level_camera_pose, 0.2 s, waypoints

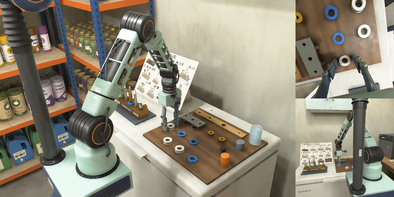R 63 749 1147, 0 100 0, -81 0 -59, 57. Base. Camera 784, -3 46 89, 100 7 0
R516687537500600500419500441057 B500500500

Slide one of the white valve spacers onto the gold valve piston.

R516687537500600500419500441017
